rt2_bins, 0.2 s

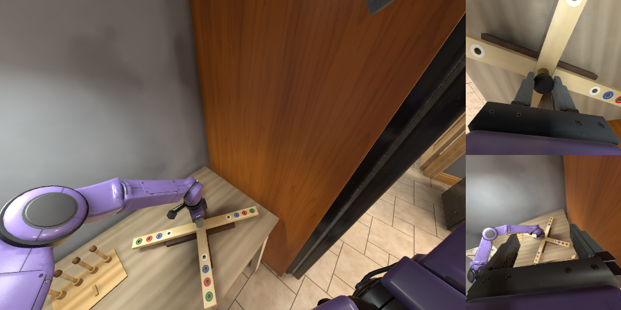R 344 -275 1607, 67 42 -61, 43 -89 -15, 94. L 512 9 915, 0 0 -100, 99 14 0, 34. Base. Camera 132 -27 1565, 74 -24 -63, -31 -95 0

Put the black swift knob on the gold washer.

0 128 128 128 128 128 128 0 128 128 124 128 128 128 189 128 128 128
